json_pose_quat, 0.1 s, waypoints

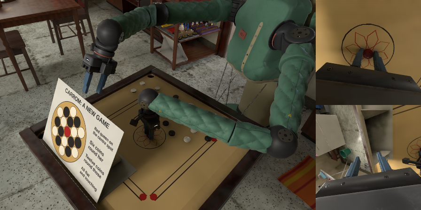R 1036 224 308, 46 20 -87, -80 -34 -50, 50. L 833 251 13, 1 0 -100, 16 -99 0, 30. Base. Camera 1083 918 819, -30 -69 -66, -92 38 2
{"right": {"position": [1.036, 0.224, 0.308], "rotation": [0.216, -0.807, 0.532, -0.143], "gripper": 0.050}, "left": {"position": [0.833, 0.251, 0.013], "rotation": [0.002, -0.997, -0.081, -0.003], "gripper": 0.030}, "base": [0.000, 0.000, 0.000]}

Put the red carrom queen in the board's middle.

{"right": {"position": [1.036, 0.223, 0.308], "rotation": [0.217, -0.806, 0.531, -0.146]}, "left": {"position": [0.832, 0.252, 0.013], "gripper": 0.042}, "base": [0.000, 0.000, -0.001]}
